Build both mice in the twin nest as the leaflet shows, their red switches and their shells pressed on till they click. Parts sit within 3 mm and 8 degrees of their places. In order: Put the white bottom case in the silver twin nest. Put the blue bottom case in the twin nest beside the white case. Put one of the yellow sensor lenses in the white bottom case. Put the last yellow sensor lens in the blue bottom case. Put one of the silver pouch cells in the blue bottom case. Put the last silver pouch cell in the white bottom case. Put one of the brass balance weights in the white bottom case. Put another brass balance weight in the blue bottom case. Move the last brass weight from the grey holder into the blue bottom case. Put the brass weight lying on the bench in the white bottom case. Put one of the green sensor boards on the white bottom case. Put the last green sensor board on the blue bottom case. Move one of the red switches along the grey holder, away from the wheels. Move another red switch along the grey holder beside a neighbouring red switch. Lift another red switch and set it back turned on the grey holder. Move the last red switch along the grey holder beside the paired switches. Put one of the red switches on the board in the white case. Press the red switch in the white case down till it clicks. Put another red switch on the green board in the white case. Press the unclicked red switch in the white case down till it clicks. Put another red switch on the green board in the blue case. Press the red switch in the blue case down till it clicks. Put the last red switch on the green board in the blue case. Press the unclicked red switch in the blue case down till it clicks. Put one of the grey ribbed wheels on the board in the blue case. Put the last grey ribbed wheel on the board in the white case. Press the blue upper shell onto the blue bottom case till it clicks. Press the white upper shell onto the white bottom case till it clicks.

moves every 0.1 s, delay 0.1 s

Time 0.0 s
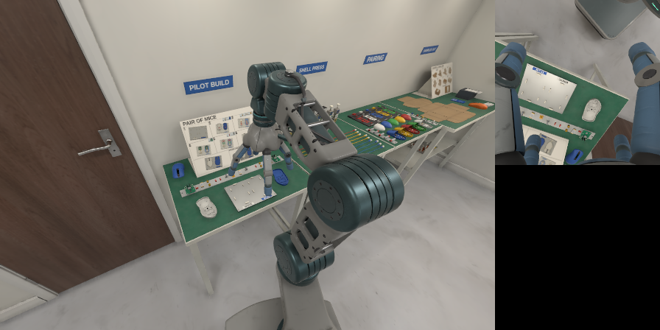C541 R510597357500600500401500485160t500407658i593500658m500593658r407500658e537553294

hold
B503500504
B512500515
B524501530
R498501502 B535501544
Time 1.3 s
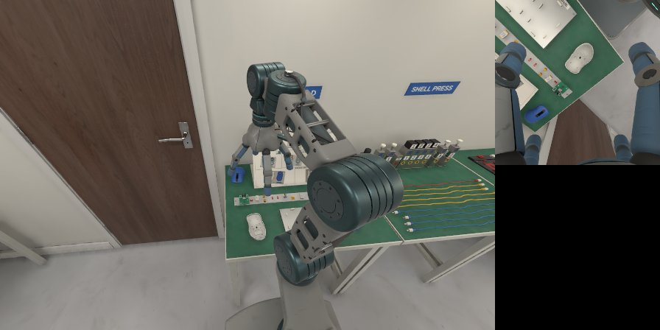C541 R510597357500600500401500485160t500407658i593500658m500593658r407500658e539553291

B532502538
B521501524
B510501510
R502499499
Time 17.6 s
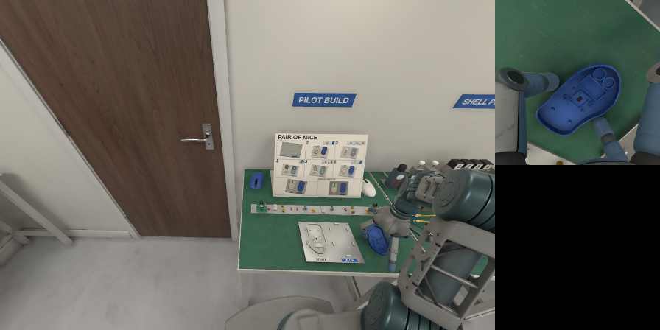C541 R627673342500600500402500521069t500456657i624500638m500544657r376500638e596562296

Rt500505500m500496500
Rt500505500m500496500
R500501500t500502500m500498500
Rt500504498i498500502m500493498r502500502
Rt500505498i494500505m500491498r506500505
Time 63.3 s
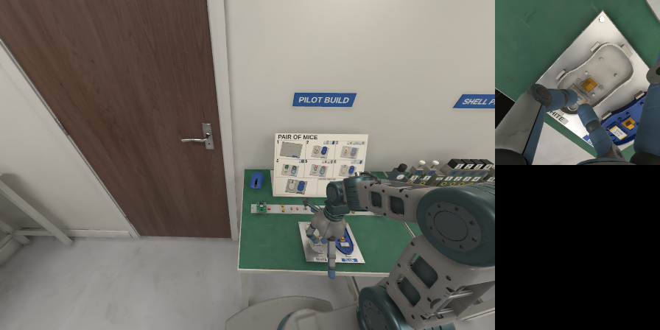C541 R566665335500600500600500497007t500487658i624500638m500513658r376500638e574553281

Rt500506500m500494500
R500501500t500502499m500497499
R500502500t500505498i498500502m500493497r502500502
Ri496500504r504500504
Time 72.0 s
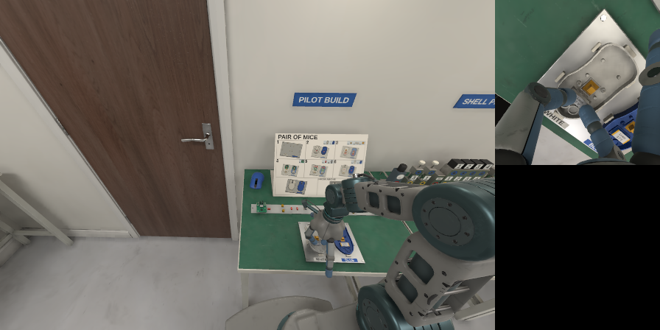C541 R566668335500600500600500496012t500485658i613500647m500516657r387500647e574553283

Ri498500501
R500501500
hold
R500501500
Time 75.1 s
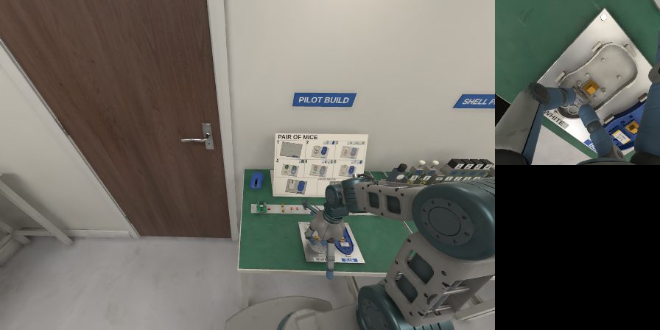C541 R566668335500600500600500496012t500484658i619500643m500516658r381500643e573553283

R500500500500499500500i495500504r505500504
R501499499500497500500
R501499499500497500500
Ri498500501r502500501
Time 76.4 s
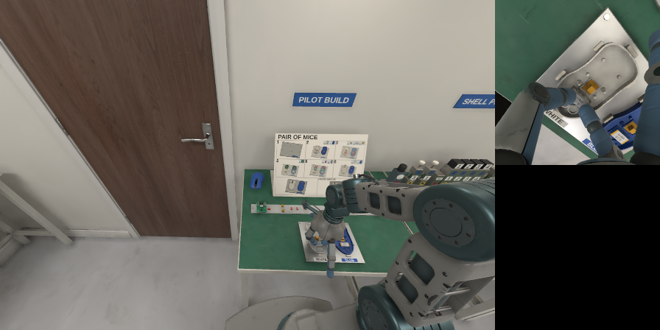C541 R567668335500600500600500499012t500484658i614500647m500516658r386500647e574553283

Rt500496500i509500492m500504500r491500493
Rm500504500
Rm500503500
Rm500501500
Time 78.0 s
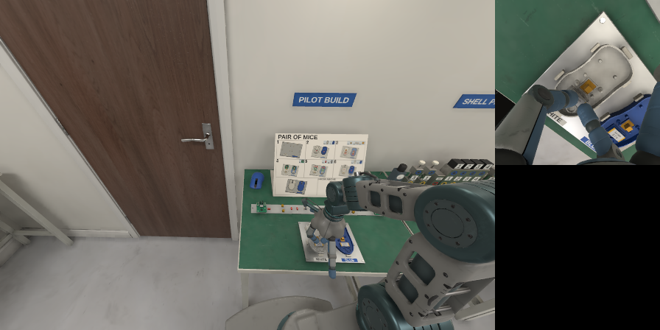C541 R567666336500600500600500499004t500489658i624500638m500512657r376500638e574553282

Rt500505500m500495500
R500502500t500501500m500499500
R500503500t500504498i498500502m500494497r501500501
R500503500t500504498i497500503r504500503
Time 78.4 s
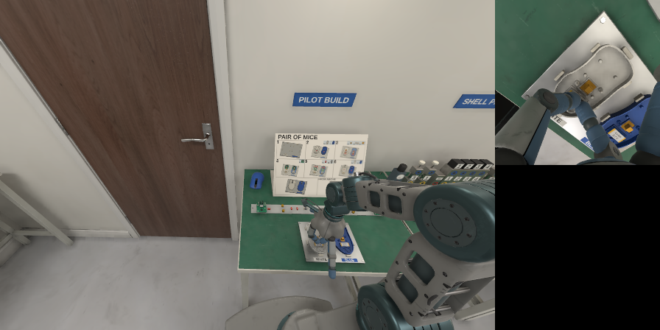C541 R567667336500600500600500499000t500492658i624500638m500509658r376500638e574553283

R500502500t500505498i495500504m500493497r505500505
R500502500t500504498i494500505m500494497r506500505
R500502500i494500505r507500505
Rr504500503
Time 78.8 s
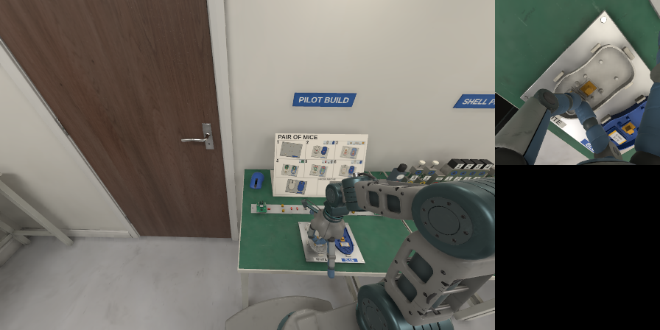C541 R567668336500600500600500499000t500493658i618500643m500508658r382500643e574553284

Ri495500504r505500503
Ri494500504r505500504
Ri494500504
Rr503500502
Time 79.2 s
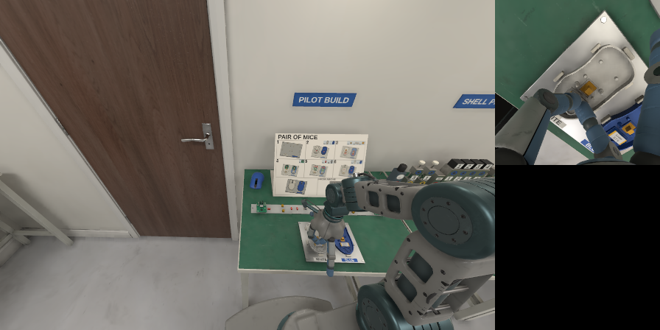C541 R567668336500600500600500499000t500493657i612500647m500508657r388500648e574553284

R500499500
R500496500r499500499
R500494498t500499499i504500497m500499498r495500496
R500494497t500492500i510500493m500506500r489500492
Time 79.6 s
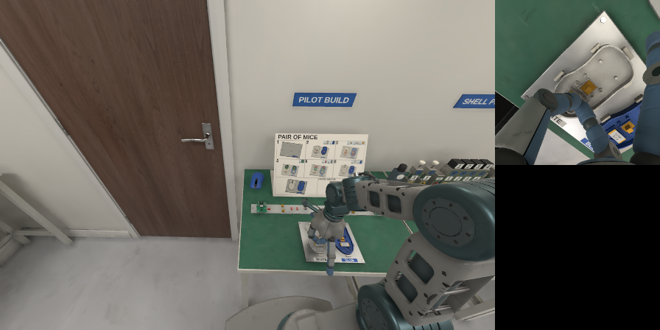C541 R567667336500600500600500499000t500493657i610500649m500508657r390500649e574553283

Rt500488500i514500490m500511500r488500491
Ri510500492r490500492
Ri506500495
Rr498500498
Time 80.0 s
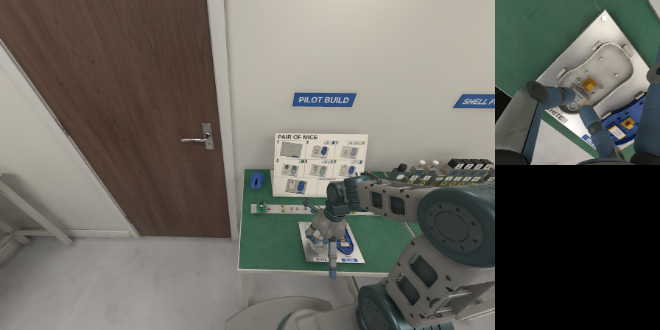C541 R567665335500600500600500499017t500482657i622500640m500518657r377500639e574553281

Rt500499500
hold
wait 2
R500495500
R500491500
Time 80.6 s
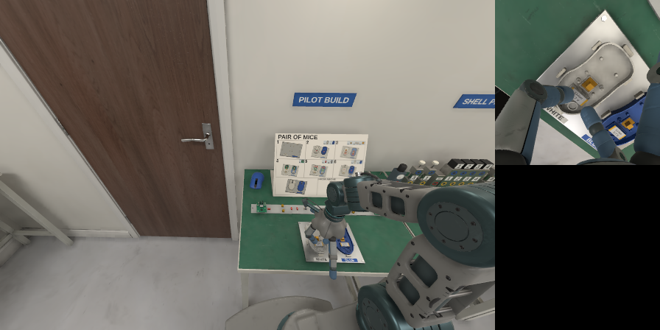C541 R567665335500600500600500499020t500480657i624500638m500519657r376500638e574553281

R500493500
hold
hold
hold
hold
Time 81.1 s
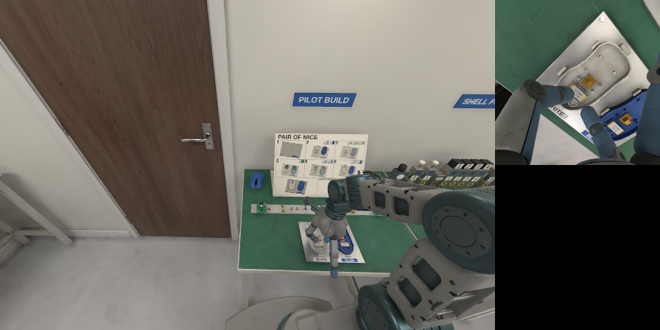C541 R567663335500600500600500499020t500480657i624500638m500519657r376500638e574552279

Rt500489504i496500504m500511504r504500504
Rt500465507i486500510m500535507r513500510
Rt500443504i476500516m500558504r523500516
Rt500441496i474500515m500562496r526500515
Rt500460493m500544493r519500510
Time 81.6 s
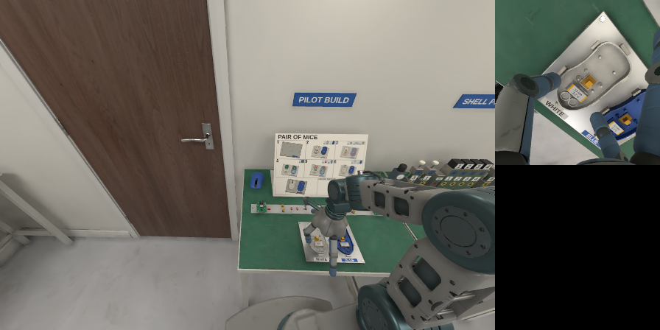C541 R567663335500600500600500499084t500447665i612500648m500549665r387500647e574552279

Ri490500505
hold
hold
Rt500505499i493500500m500495499r507500500
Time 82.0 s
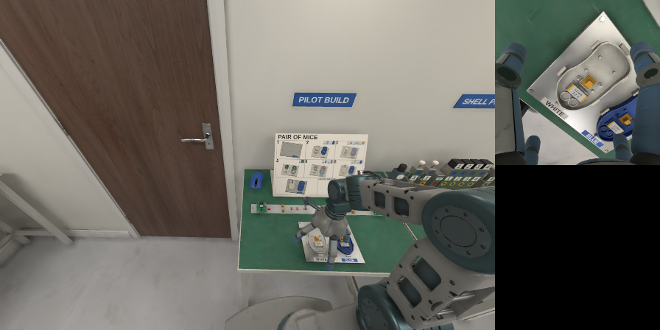C541 R567663335500600500600500499160t500407658i594500657m500592658r406500657e574552279

Rt500511500i488500500m500489500r513500501
Rt500511500i488500500m500489500r512500500
Rt500511500i489500500m500489500r512500500
Rt500511500i489500500m500489500r511500500
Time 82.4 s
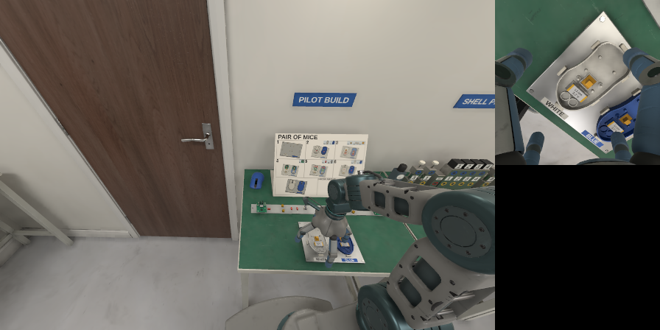C541 R567663335500600500600500499147t500417658i583500658m500583658r417500658e574552279

Rt500511500i489500500m500489500r511500500
Rt500511500i489500500m500489500r511500500
Rt500511500i489500500m500489500r511500500
Rt500511500i489500500m500489500r511500500
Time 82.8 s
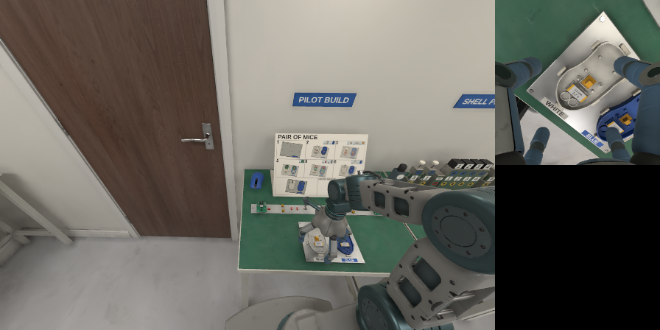C541 R567663335500600500600500499121t500431658i571500658m500571658r429500658e574552279

Rt500511500i489500500m500489500r511500500
Rt500511500i489500500m500489500r511500500
Rt500512500i489500500m500489500r512500500
Rt500512500i488500500m500488500r512500500
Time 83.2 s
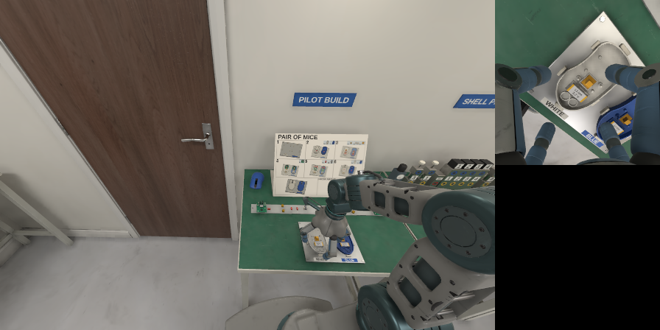C541 R567663335500600500600500499094t500445658i558500658m500558658r442500658e574552279

Rt500513500i488500500m500488500r512500500
Rt500513500i487500500m500487500r513500500
Rt500513499i487500499m500487499r513500499
Rt500513499i487500499m500486499r513500499
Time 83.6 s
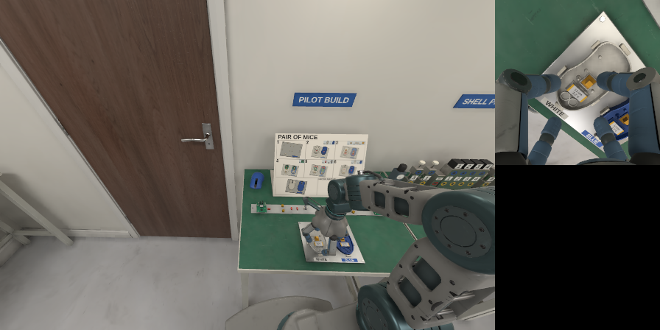C541 R567663335500600500600500499064t500461658i544500658m500544658r456500658e574552279

Rt500513500i487500500m500487500r513500500
Rt500512500i488500500m500488500r512500500
Rt500505500i488500500m500488500r512500500
Rt500506500i489500500m500489500r511500500
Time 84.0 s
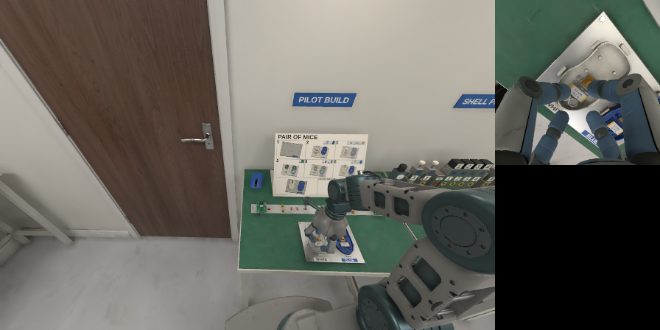C541 R567663335500600500600500499033t500477658i529500658m500529658r472500658e574552279

Rt500504499i496500498m500496498r504500498
Rt500503500i496500500m500496500r504500500
Rt500502499i496500499m500496499r504500499
Rt500503498i494500498m500493498r506500498
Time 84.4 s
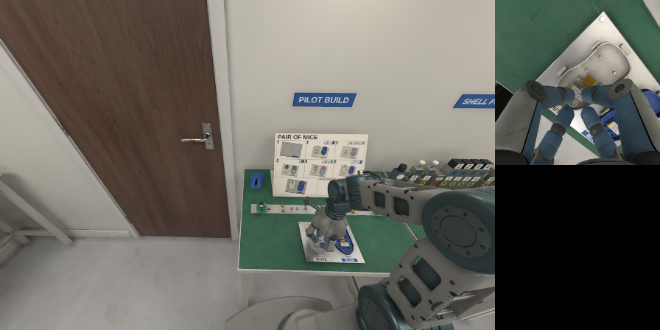C541 R567663335500600500600500499019t500482657i520500657m500520657r480500657e574552279

Rt500501500i499500500m500499500r501500500
Rt500503499i497500498m500497498r503500498
Rt500499500i501500500m500500501r499500500
Rt500498501i501500501m500502501r498500501
Ri502500502r497500502
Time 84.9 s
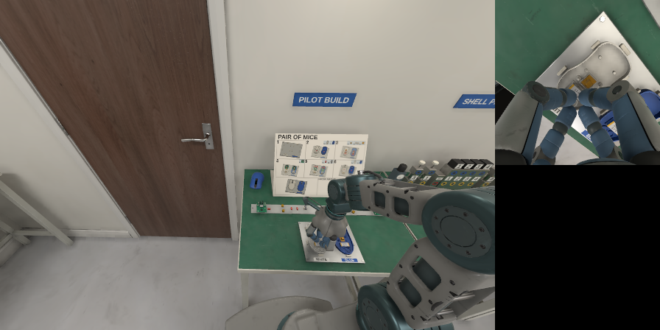C541 R567663335500600500600500499012t500484656i516500656m500515656r485500655e574552279

Rm500502501
R499499501500499500500r499500501
R494495508500496500500
R488491517500491500500
R481492528500485500500
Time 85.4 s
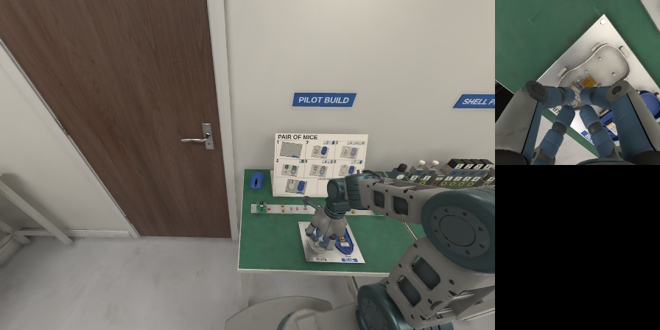C541 R566662336500600500600500501016t500482657i518500657m500518657r482500657e574552280

R475496537500480500500
R471499542500477500500
R470500543500476500500
R471500542500476500500
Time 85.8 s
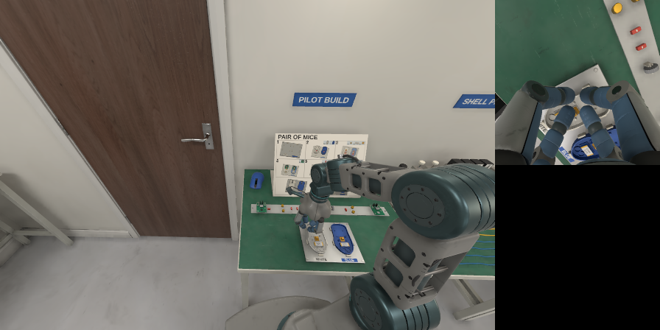C541 R556660351500600500596500529016t500482657i518500657m500518657r482500657e569554293

R471501542501477500500
R474503537501480500500e485513532
R479504530501483500500
R487507521501488500500
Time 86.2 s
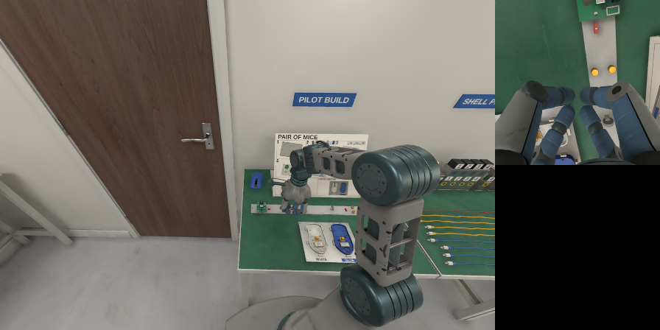C541 R544660368500600499581500559016t500482657i518500657m500518657r482500657e562558309

R491509514501493500500
R495506507500497500500
hold
hold
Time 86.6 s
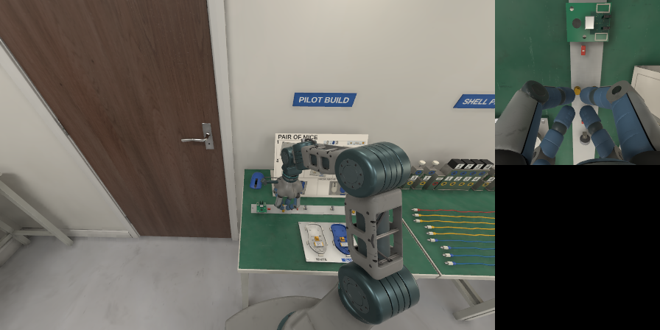C541 R539663375500600499573500569016t500482657i518500657m500518657r482500657e559561316

hold
R500510499t500499500i501500500m500502500r499500500
R500519500
R500520500m500501500
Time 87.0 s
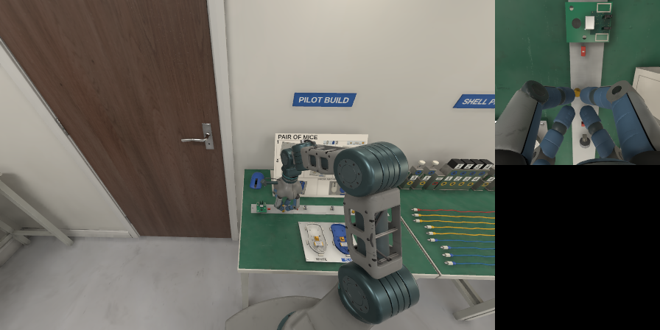C541 R539666375500600499573500569017t500482657i518500657m500518657r482500657e558562317

R500514500i501500500
R500508499
hold
R500500500
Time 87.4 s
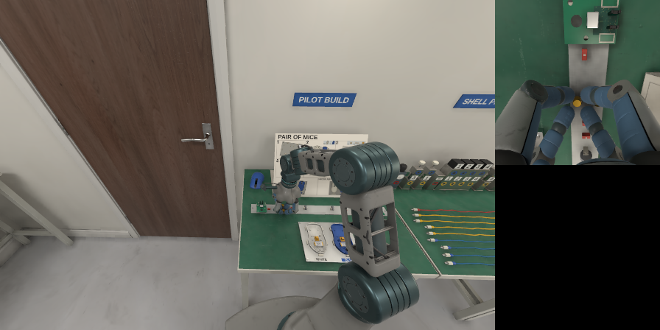C541 R539671375500600500573500569019t500481657i519500657m500519657r481500657e557564320

Ri499500500m500499500r501500500
Rt500501499i498500499m500498499r502500499
Rt500501500i499500500m500499500r501500500
R500501500i498500499m500498499r502500499
R500502500t500501500
Rt500500501i500500501m500500501r500500501
Rt500500501m500501501r499500501
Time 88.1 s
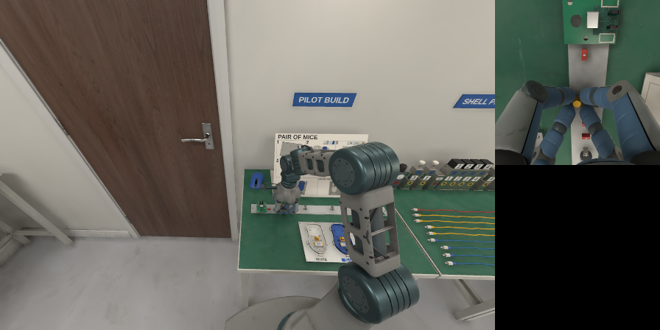C541 R539672375500600500573500569016t500482657i517500657m500517657r483500657e557564320

Rt500500501i501500501
Rt500499500
Rt500506500i494500500m500495500r505500500
hold
Rt500506500m500495500r506500500
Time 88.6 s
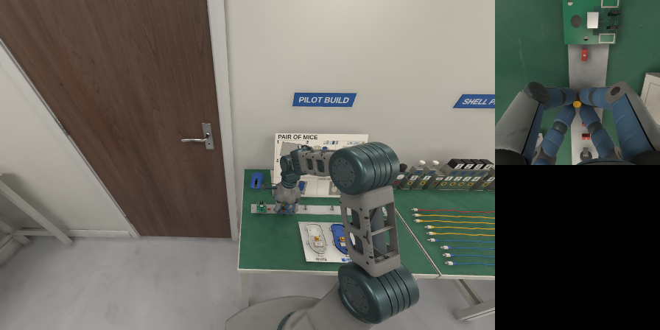C541 R539672375500600500573500569011t500486658i515500658m500516658r484500658e557564320

Rt500501500i497500500m500499500r501500500
Rt500503498i497500498m500497498r503500498
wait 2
Rt500502499
hold
R501499500
R501491498
